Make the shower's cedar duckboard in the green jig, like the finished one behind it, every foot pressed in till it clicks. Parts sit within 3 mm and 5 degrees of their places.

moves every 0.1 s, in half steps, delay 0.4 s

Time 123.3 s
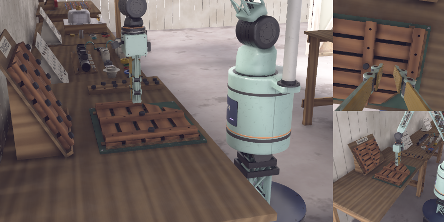C519 R466630674500600498477502597034e516442701

R464502606
R466500606
R464502606
R464502606
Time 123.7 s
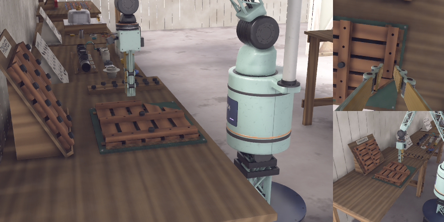C519 R458630696500600498476502597034e512442715

R464502606
R464500606
R464500606
R464500604
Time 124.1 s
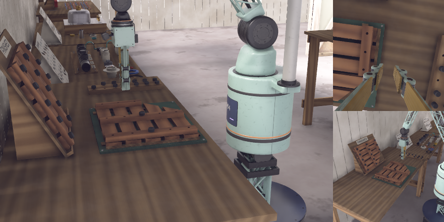C519 R451630717500600498476502597034e508443728

R465500598
R470502589
R476506572
R480512557
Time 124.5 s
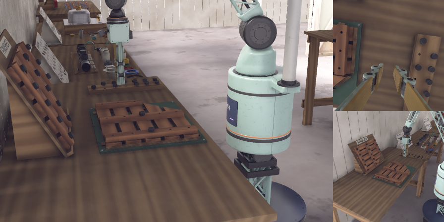C519 R444630739501600498477502597034e505445740

R485516538
R493520523
R497520508
R498514502
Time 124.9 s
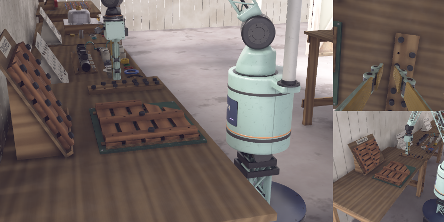C519 R438630756500600498477502597034e502447749

R500508500
hold
R500500500
hold
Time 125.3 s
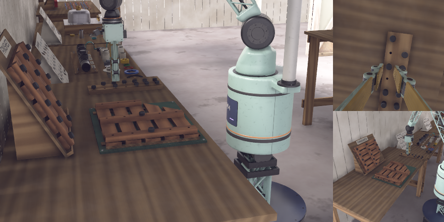C519 R437634760500600499477501597034e498450751

R500502500
R500514500
R498526500
R498528500
R500522500
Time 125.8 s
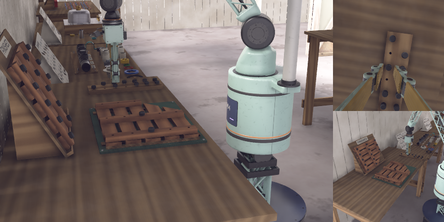C519 R437635760500600500477500597034e498450751

R502512500
R500508500
hold
hold
